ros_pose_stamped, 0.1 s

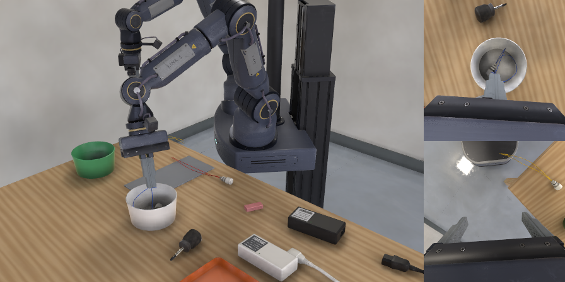R 445 10 941, 0 0 -100, 0 100 0, 110. L 373 556 880, -12 36 -93, 95 31 0, 0. Camera 283 1571 1474, -5 -90 -43, -100 7 -2
right_pose: {position: {x: 0.4452, y: 0.0099, z: 0.9407}, orientation: {x: 0.001, y: -1.000, z: 0.001, w: 0.001}}
right_gripper: {position: 0.1100}
left_pose: {position: {x: 0.3729, y: 0.5561, z: 0.8804}, orientation: {x: -0.579, y: -0.793, z: -0.111, w: 0.155}}
left_gripper: {position: 0.0000}

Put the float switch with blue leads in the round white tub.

right_pose: {position: {x: 0.4452, y: 0.0099, z: 0.9406}, orientation: {x: 0.001, y: -1.000, z: 0.000, w: 0.001}}
left_pose: {position: {x: 0.3734, y: 0.5564, z: 0.8587}, orientation: {x: -0.584, y: -0.801, z: -0.077, w: 0.104}}
